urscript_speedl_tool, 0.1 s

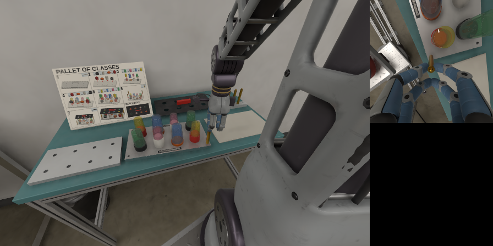R 117 354 405, 0 100 0, 5 0 100, 7, tips 19 -11 145, 18 11 145, -18 5 146, -18 -4 146. Base. Camera 467, 0 64 77, 100 0 0

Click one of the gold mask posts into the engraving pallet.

speedl(in_tool([0.006, -0.002, 0.019, 0.00, 0.00, 0.00]), a=5)
rq_move(255)
set_thumb([0.000, 0.000, 0.000])
set_index([0.000, 0.000, 0.000])
set_middle([0.000, 0.000, 0.000])
set_ring([0.000, 0.000, 0.000])
set_base([0.000, 0.000, 0.00])
